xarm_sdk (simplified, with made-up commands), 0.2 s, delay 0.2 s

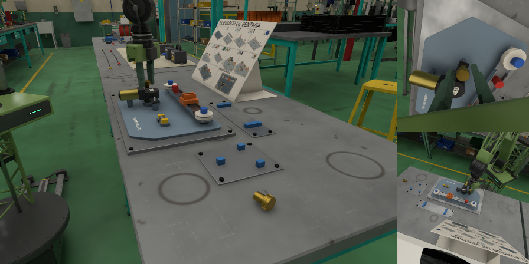R 672 209 68, 0 0 -100, 20 98 0, 35. Base. Camera 1150 -559 301, -32 85 -42, 94 35 -1
arm.set_servo_cartesian([672.2, 208.9, 67.6, -179.9, 0.0, 168.4])
arm.set_gripper_position(290)
base.move(0.0, 0.0, 0.0)

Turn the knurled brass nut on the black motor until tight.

arm.set_servo_cartesian([672.4, 209.3, 67.3, -179.9, 0.0, 186.1])
arm.set_gripper_position(4)
